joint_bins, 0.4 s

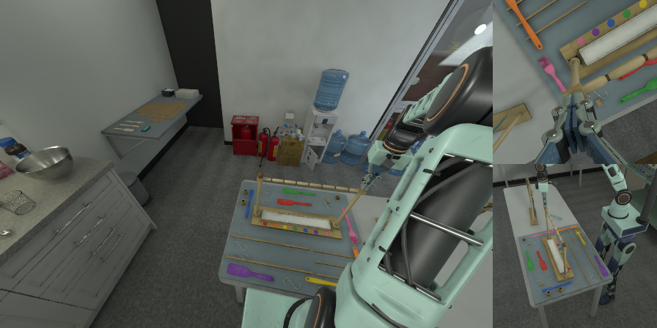R joints 23 28 -6 92 3 59 -15, 493 -235 1109, 1 -1 -100, 26 97 0, 0. Torso joints 457. Base. Camera -1 151 1599, 73 13 -67, 17 -98 0

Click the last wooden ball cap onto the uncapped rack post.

128 131 128 129 128 125 128 0 128 128 128 128
